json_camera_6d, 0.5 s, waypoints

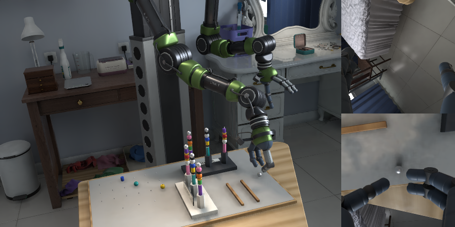R 299 182 1186, 9 93 37, -21 -34 92, 23, tips 0 -21 130, 12 20 131, -12 19 130. L 465 -65 1512, 45 86 -23, -34 40 85, 126, tips 0 75 145, 12 -74 147, -12 -74 147. Base. Camera 670, -9 -93 -37
{"right": {"position": [0.299, 0.182, 1.186], "rotation": [-0.973, 0.156, -0.169, -0.214, -0.342, 0.915], "gripper": 0.023, "thumb": [0.000, -0.021, 0.130], "index": [0.012, 0.020, 0.131], "middle": [-0.012, 0.019, 0.130]}, "left": {"position": [0.465, -0.065, 1.512], "rotation": [-0.827, 0.301, -0.474, -0.341, 0.402, 0.850], "gripper": 0.126, "thumb": [0.000, 0.075, 0.145], "index": [0.012, -0.074, 0.147], "middle": [-0.012, -0.074, 0.147]}, "base": [0.000, 0.000, 0.000]}

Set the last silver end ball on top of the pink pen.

{"right": {"position": [0.301, 0.209, 1.198], "rotation": [-0.973, 0.156, -0.169, -0.214, -0.342, 0.915], "gripper": 0.023, "thumb": [0.000, -0.021, 0.130], "index": [0.012, 0.020, 0.131], "middle": [-0.012, 0.018, 0.130]}, "left": {"position": [0.465, -0.065, 1.512], "rotation": [-0.828, 0.297, -0.476, -0.343, 0.402, 0.849], "gripper": 0.126, "thumb": [0.000, 0.075, 0.145], "index": [0.012, -0.074, 0.147], "middle": [-0.012, -0.074, 0.147]}, "base": [0.000, 0.000, 0.001]}
